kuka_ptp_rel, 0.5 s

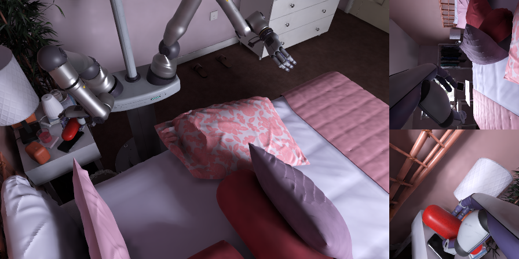R joints -1 39 134 116 -80 5, 223 -355 239, -15 -35 -93, -44 -81 38, 53, tips 17 19 136, 26 88 138, 6 88 138, -15 88 134. L joints 49 4 119 -65 -35 -23, 442 637 470, 54 60 -58, -83 50 -25, 56, tips 17 -15 137, 26 -88 137, 6 -88 138, -15 -88 133. Camera 1262 -139 1264, -60 24 -77, 37 93 -1

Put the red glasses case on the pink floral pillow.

R: PTP_REL {A1 -20.90, A2 -2.75, A3 -6.35, A4 -5.05, A5 -8.34, A6 -17.56}
R: GRIP(38.3)
L: GRIP(56.3)
